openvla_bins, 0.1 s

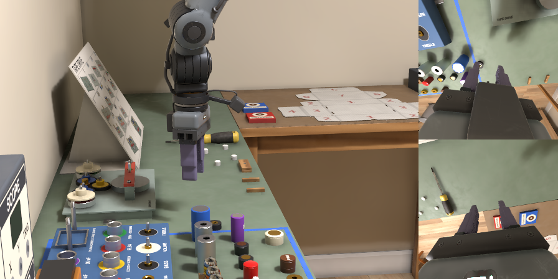R -29 -219 2043, 2 96 27, -9 -27 96, 46. L -31 60 1330, 2 96 27, 26 -26 93, 39. Base. Camera 526, -2 -96 -27

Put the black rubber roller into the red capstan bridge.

128 128 128 128 128 128 124 138 136 121 128 128 128 107 128 128 128
